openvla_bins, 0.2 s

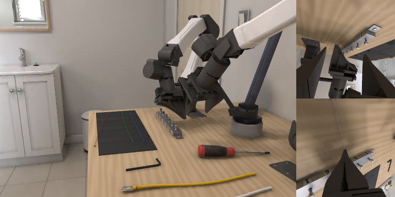R 134 65 972, 16 94 -30, 31 -33 -89, 0. L 163 41 858, -31 62 73, -89 9 -45, 75. Camera 337, -1 -97 -25

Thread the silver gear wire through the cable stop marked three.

128 128 128 128 128 128 0 128 128 128 128 128 128 255
